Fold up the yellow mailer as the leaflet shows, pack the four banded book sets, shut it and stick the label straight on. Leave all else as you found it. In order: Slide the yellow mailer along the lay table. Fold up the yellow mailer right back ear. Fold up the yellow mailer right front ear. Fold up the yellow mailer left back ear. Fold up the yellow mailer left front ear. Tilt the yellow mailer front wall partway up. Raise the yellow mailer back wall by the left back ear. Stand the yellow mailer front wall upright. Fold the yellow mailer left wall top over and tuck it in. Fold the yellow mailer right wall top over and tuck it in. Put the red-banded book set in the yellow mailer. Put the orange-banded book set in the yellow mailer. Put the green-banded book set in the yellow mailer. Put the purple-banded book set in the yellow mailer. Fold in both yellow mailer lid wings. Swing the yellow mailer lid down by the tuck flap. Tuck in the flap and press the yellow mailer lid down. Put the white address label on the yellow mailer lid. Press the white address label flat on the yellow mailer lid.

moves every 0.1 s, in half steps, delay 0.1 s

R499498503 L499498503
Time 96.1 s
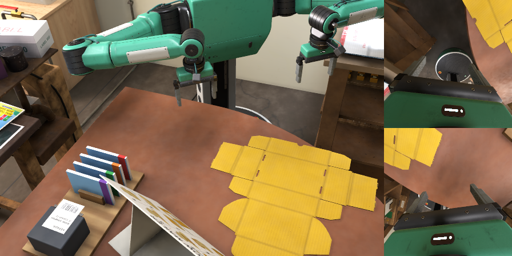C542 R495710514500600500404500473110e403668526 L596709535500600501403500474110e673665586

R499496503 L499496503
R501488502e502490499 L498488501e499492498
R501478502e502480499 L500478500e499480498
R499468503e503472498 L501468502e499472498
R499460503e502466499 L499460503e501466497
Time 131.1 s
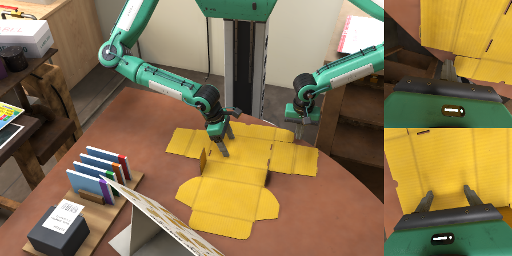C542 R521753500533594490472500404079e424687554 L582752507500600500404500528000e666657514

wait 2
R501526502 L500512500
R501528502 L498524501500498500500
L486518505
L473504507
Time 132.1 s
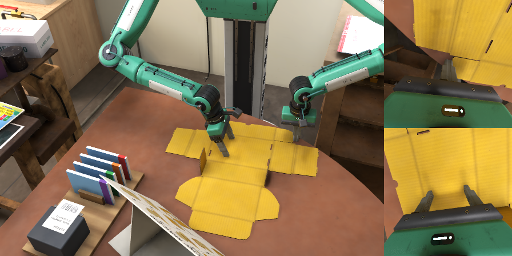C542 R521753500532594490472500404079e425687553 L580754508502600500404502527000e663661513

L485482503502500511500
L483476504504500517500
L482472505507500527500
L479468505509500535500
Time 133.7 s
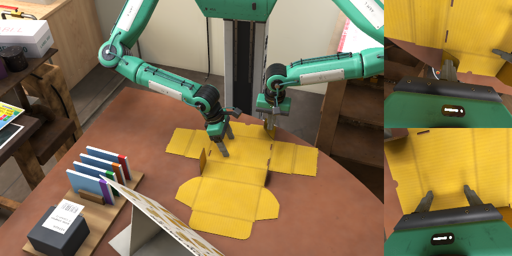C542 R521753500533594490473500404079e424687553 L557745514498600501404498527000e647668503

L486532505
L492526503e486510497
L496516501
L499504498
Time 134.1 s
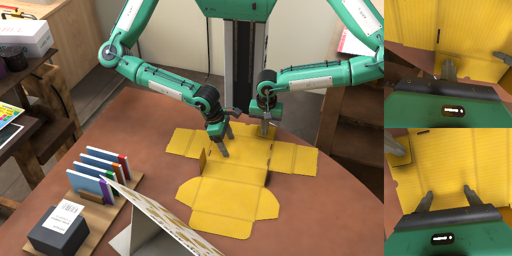C542 R521753500533594490473500404079e424687553 L553752515500600500404500527000e642673502

L502486499
L505466497
L505452497
L502446499500504500500
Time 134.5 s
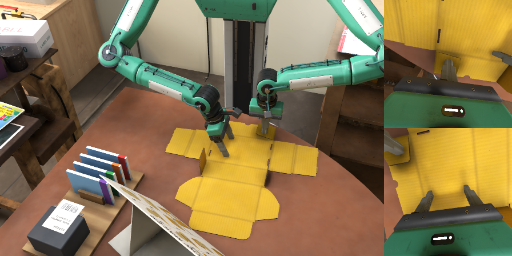C542 R521753500533594490473500404079e424687553 L553749515500600500404500527000e642672502

L499446503502524499500
L499448506502546499500
L494464519500558500500e489472476
L491482536500564500500e478484479
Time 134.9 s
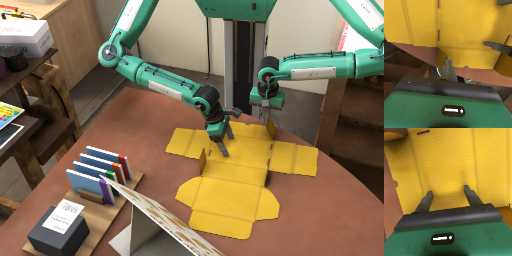C542 R521753500533594490473500404079e424687553 L553738515500600500410500544000e643666499

L487498545500566500500e470498482
L487508548500566500500e467504484
L488514550502564499500
L487518548502564499500
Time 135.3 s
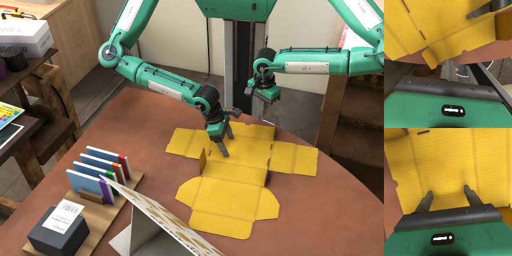C542 R521753500533594490473500404079e424687553 L551736524500600500441500581000e638665495

L488528540500566500500
L492538530500566500500
L497546517500564500500e468498486
L499548506500562500500
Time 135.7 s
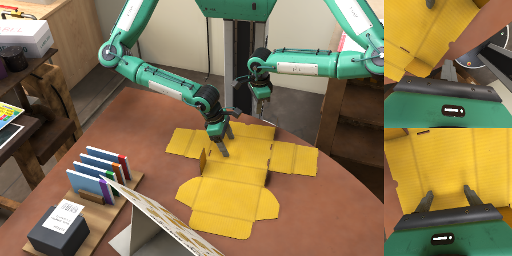C542 R521753500533594490473500404079e424687553 L548742533500600500486500599000e630667493

L500542500500552500500
L502530499502538499500
L502514499500520500500
L500504500
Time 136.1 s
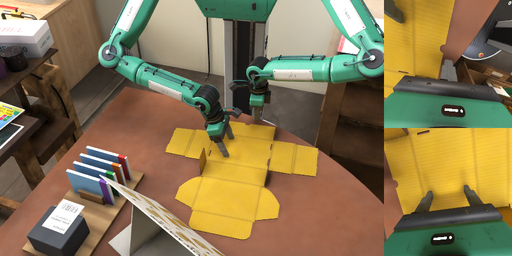C542 R521753500533594490473500404079e424687553 L548751534500600500525500597000e625666490

hold
hold
L503508501502500499500
L507514503
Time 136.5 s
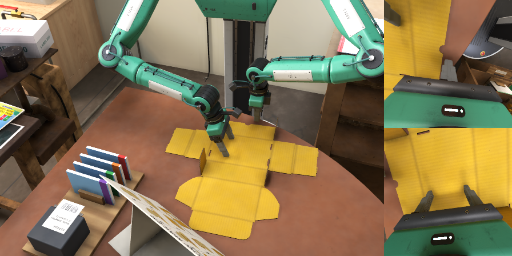C542 R521753500533594490473500404079e424687553 L548751534500600500528500596000e625666490

L506516501
L502516496
L496508483
L491504470
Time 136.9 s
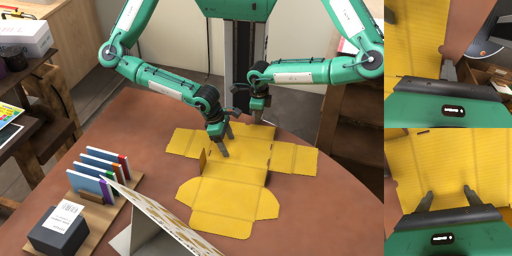C542 R521753500533594490473500404079e424687553 L549754534500600500528499596000e625667491

L492504471
L496502483
R502528503 L497498485
L497492485496500501500
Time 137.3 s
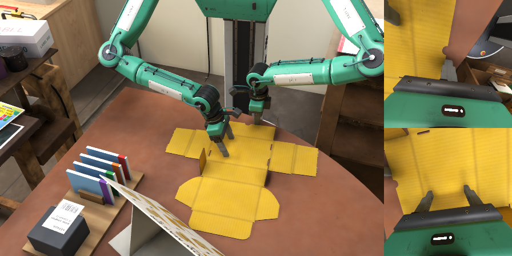C542 R521753500533594490473500404079e425687553 L548754532501600502528498596000e625666490

L495482486489500502500
L494476487485500506500
L493472486474500508500
L493468483466500511500e494500499
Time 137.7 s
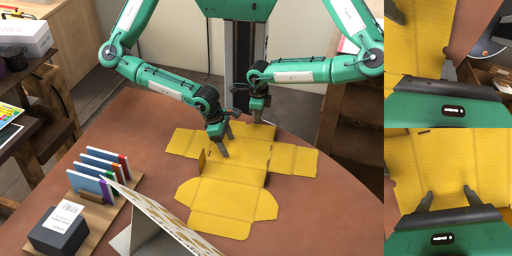C542 R521753499533594490472500404079e424687553 L548752531500600497528503596000e625665490

L491464480462500512500
L489462474464500511500
L487468467
L484474460498500504500
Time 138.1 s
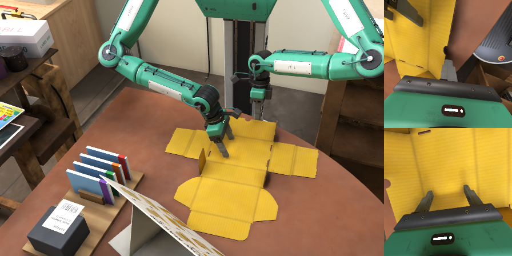C542 R520753499533594490472500404079e424687553 L548745528493596473527527592000e624666490

L483482454509500499500
L482490449513500498500
L486496451517500496500
L490488461518498495500
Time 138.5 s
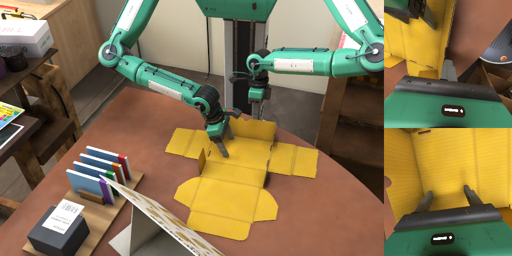C542 R520753499533594490472500404079e425687553 L545740520494597478528523593000e625660488

L497456478515492494500e501456484
L505424489510484493500e503448483
L521426471511466488500
L539452444517448479536
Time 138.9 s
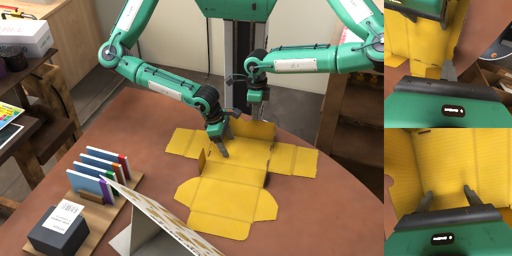C542 R520753499533594490472500404079e424687554 L544732515499599489523511597000e626651485

L551474426521440474500
L551488419522438475500
L540496414520438476500
L526500411519438475500
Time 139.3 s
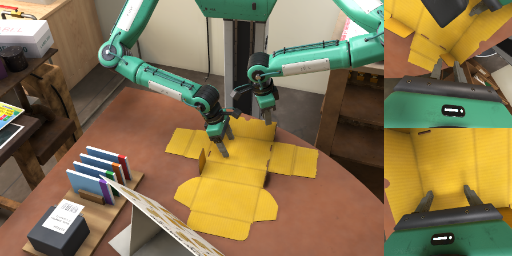C542 R520753499533594490472500404079e424687554 L553725500518598507482496598036e632645485

L501506410521440474500e457502483
L478510411521440474500
L465512410519440475500
L464516413519440475500
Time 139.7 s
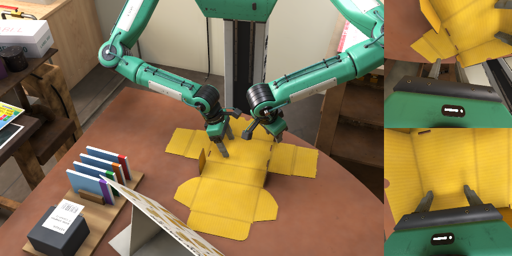C542 R521753499533594490472500404079e424687554 L554726481527591533439490579036e625645483

L467524413519440475500
L470532418517442476500
L479534437512452479500
L486530459509466484500
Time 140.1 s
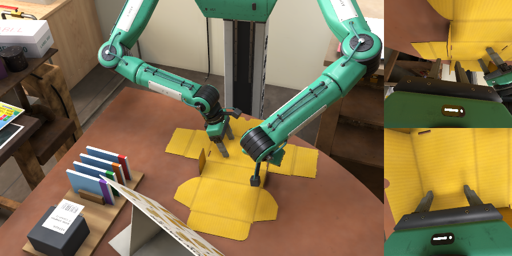C542 R521753499533594490472500404079e424687554 L547731462523579557410495543036e605653481

L495518479504482492500
hold
hold
hold
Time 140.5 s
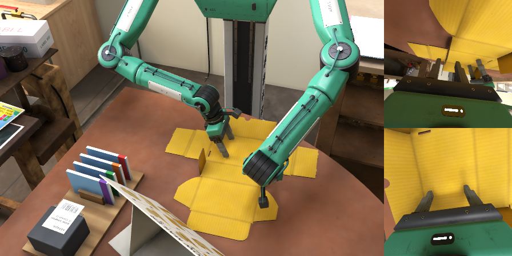C542 R521753499533594490472500404079e424687554 L545735456518574565404500527036e595657481

hold
hold
L503502501
hold
hold
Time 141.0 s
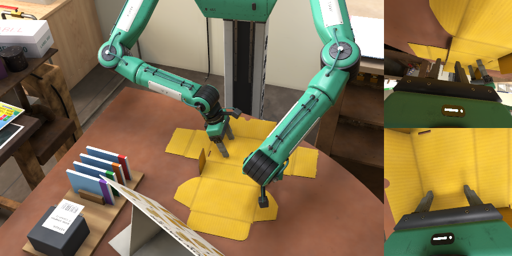C542 R521753499533594490472500404079e424687554 L545735456519574564404500528036e595657481

hold
L505518514e498504501
L510536525500502500500
L510546529
L509542528500502500464
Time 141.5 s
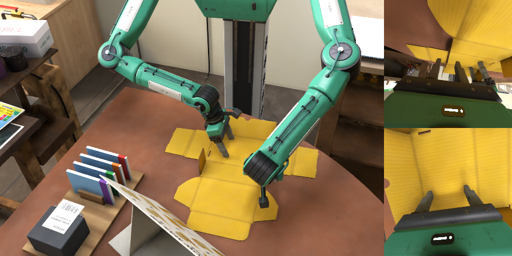C542 R521753499533594490472500404079e424687554 L546739459519574564404500529036e596658482

L507526517
L503508505
hold
L504500499
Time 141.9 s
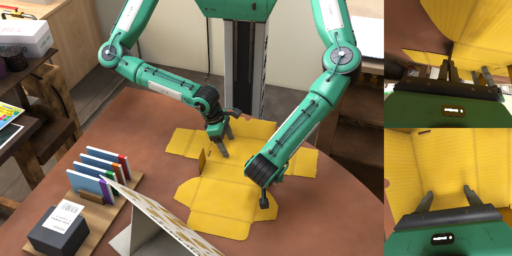C542 R521753499533594490472500404079e424687554 L547745463520574564404500529003e597661483

hold
hold
L506498501493500500500
L506494505483500504500
L509492513471500508500
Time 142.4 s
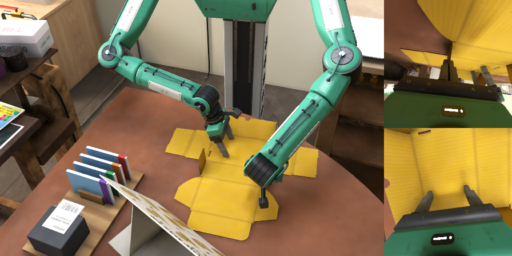C542 R521753499533594490472500404079e424687554 L547745463519575563404500529002e599661483

L511488519461500510500
L513488525455500512500e595460505
L513490530451502514500e589462509
L514494534451502514500e581470515
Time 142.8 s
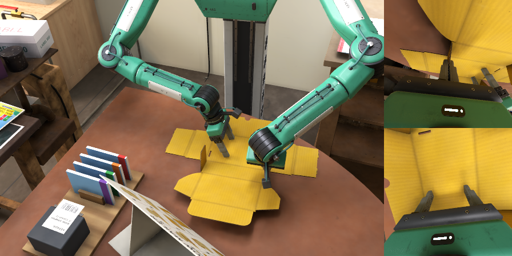C542 R521753499534594490473500404079e424687553 L548743466512591539404500529002e617654483

L515498536451502514500
L513504537453502513500
L513510537455502512500
L513518537457502512500
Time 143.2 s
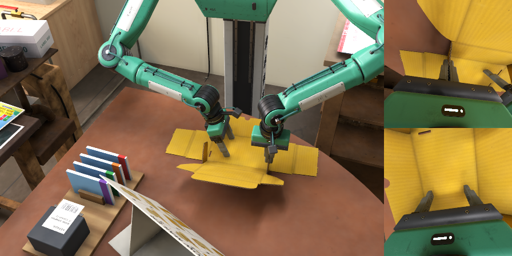C542 R521753499534594491474500403079e424686553 L550741472500600501404500528002e634649487

L512524535457502512500
L513530533459502511500
L509534528461502510500e517542525
L508536522465502509500
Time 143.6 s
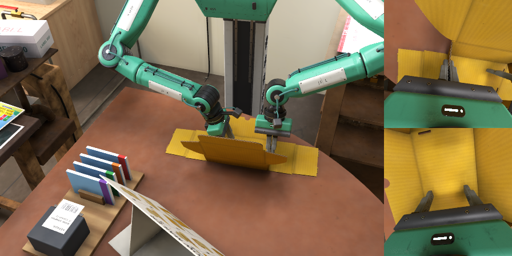C542 R521753499534594491474500403079e425686553 L552742478490593466404500529003e643654493

L506534515471500508500
L505530507485500503500
L502526499
hold
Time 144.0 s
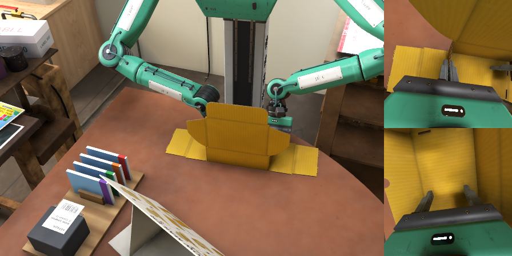C542 R521753499533594491474499403079e425686553 L553746482484582446404500529003e645661498

L500518493
L500516493502502499500
hold
hold
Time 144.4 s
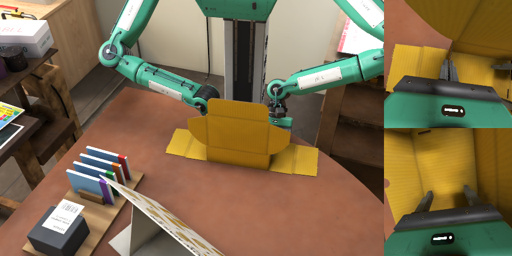C542 R521753499534594491474499403079e425686553 L553747482483582446404500529002e645662498

R499502506
R498476508501504504521
R496446522500508517500
R492428545501512533500
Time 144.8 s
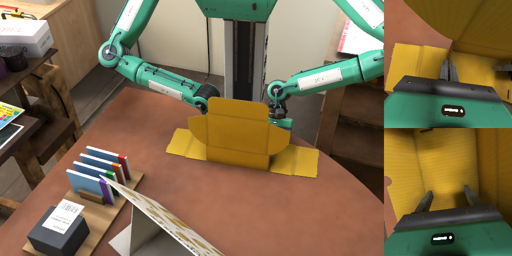C542 R521751500532594491473500404089e424686553 L553747481483582446404500530002e645662498

R490438570503518547500
R490456584505520550500e541486457
R493478585501514533500
R496500571496506515500
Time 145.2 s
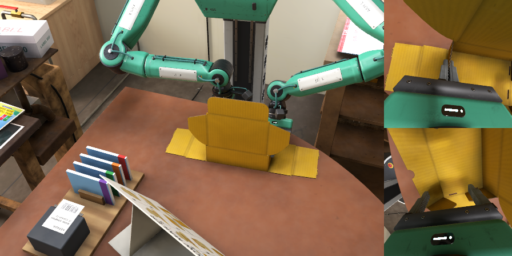C542 R519739513502600491463492407100e429682546 L553747481483582446404500530002e645662498

R495526545495500506500
R493538515493500505500
R485514479491500504500
R478480457489500505500
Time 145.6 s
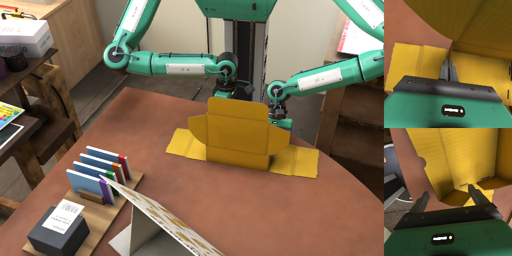C542 R518742523494599486462485409100e430685548 L553747481483582446404500530002e645662498

R468468454
R463476460
R466486461505500497500
R471494462509500496500
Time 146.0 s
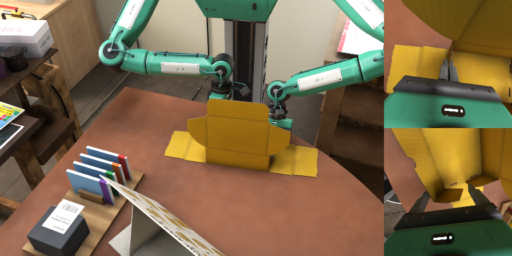C542 R512738514492598482462480410100e426680546 L553747481483582446404500529002e645662498

R482504471511500495500
R493512483511500495500
R497518492
R499522498
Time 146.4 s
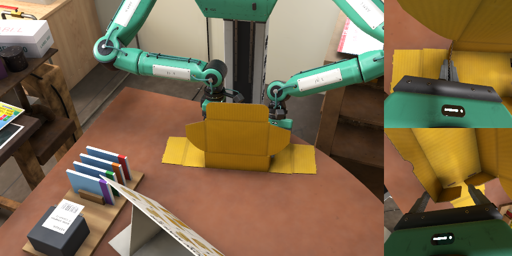C542 R508738508496599490462489408100e423678546 L553747481484582446404500529002e645662498

R500516500
hold
hold
R497496499494500502503 L501514502
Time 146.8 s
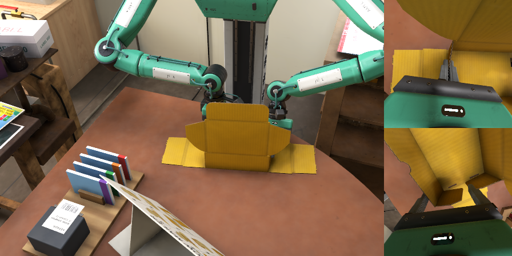C542 R508741507496599491462490408100e424679547 L553747481484582446404500529002e645662498

R497490499491498504506 L500518500
R498486497489498505500 L500520500
R495486493489496505503 L500522500
R490490490491496504500e491486494 L500524500
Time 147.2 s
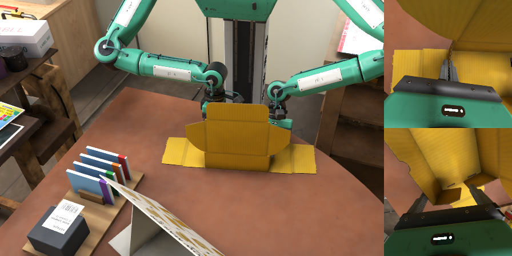C542 R508740507494599485463484409107e424679547 L553747481484582446404500529002e645662498

R484496487494494502500
R483498483500492500500
R484500484506490498500
R492500488
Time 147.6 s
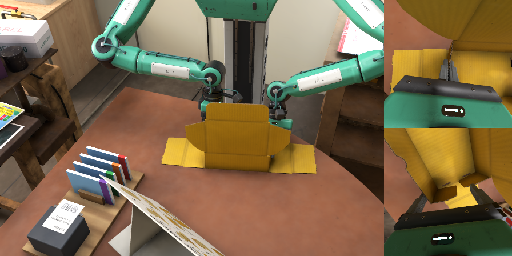C542 R505739504493598481468479408110e421676546 L553748481484582445404500529002e645662498

hold
R499498498
hold
R498500497500498500500
R495502493502494499500
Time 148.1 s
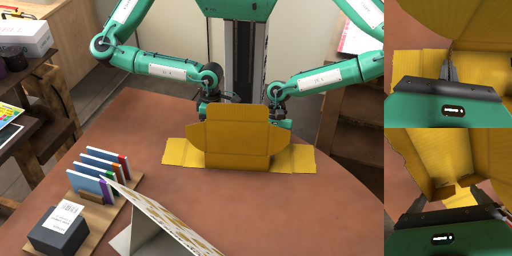C542 R504739503494598483470482406110e421675546 L553748481484582445404500529002e645662498

R494504487503490498500
R495508489506492498500
R495510493509496499495
R497512495508500497500
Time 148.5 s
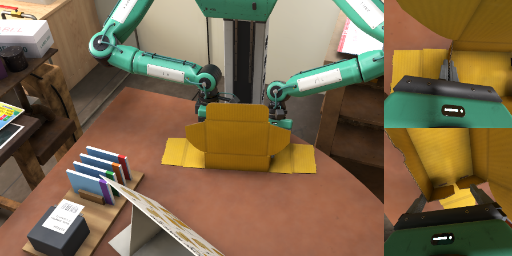C542 R503740501496599485475484404110e420674546 L553748481484582445404500529002e645662498

R497516495506500498491
R497518492506502498500
R498520494509502499500
hold
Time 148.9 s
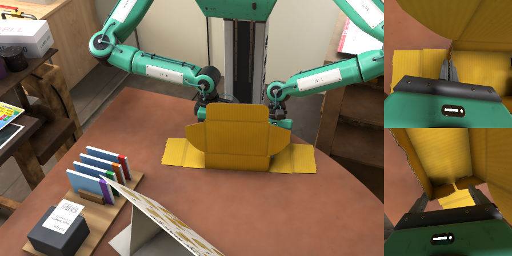C542 R503739500497599486475486404101e420674545 L553748481484582445404500528002e644662498

R498520497
hold
hold
R498524497 L498512501502496499500
R499526498 L498504504500488500500
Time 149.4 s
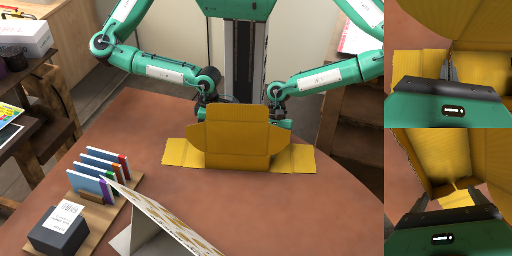C542 R503739500496599486475486404099e421674545 L553748481485582445404500527002e644663498

L492500506500478500500e474518494
L489498505500472500524e464522491
L489498502500478500500
R498526504
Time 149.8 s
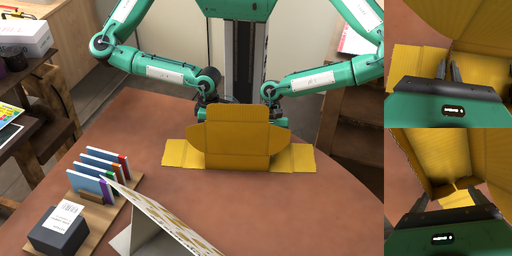C542 R503739499496599486475485404100e421674545 L552748482492582444401500513025e640665497

hold
L500496500
L500468500
L503438501
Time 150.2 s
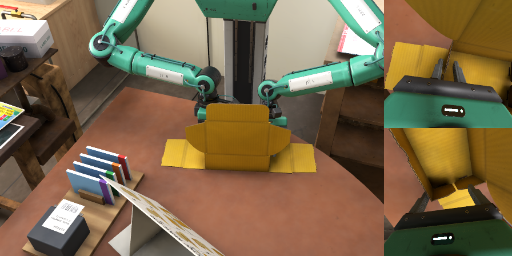C542 R503739499496599486475485404099e420674545 L551746482494582444401500511026e639666497

L518416505506500498500e532448493
L540412509513500498474e550434502
L576450515525500497500e581432526
L610498519535500495500e601436552
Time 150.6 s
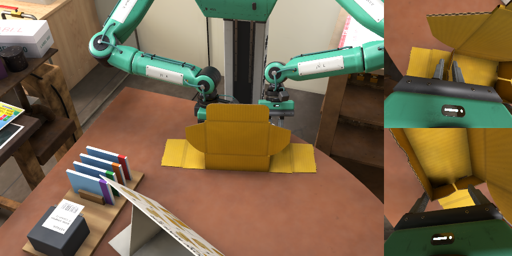C542 R503739499497599486475485404099e420674545 L557729483494586449401500512010e646657496

L622530504543500495500e595442561
L618544484543502495500e575450555
L608556470543502495500e548462538
R498526504 L596562463538500496500
